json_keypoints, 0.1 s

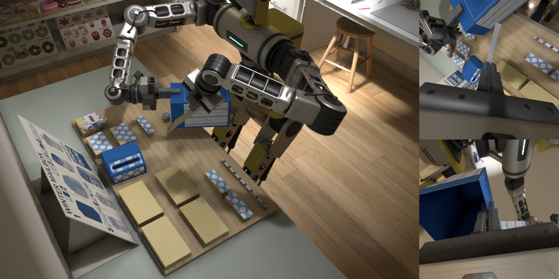R 338 -21 196, -87 50 0, 0 0 100, 2. L 387 167 289, 2 -48 -87, -24 85 -47, 0. Base. Camera 854 924 1018, -41 -59 -70, -83 56 2
{"right": {"points": [442.0, -81.2, 195.2, 338.1, -21.1, 184.7, 338.2, -21.2, 206.5]}, "left": {"points": [385.6, 225.6, 394.3, 385.1, 175.9, 284.6, 389.9, 159.0, 294.1]}, "base": [0.0, 0.0, 0.000]}

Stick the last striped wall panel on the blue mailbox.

{"right": {"points": [442.0, -81.2, 195.1, 338.1, -21.1, 185.7, 338.2, -21.1, 205.7]}, "left": {"points": [357.9, 189.9, 402.0, 342.5, 131.1, 298.1, 342.8, 114.5, 309.3]}}
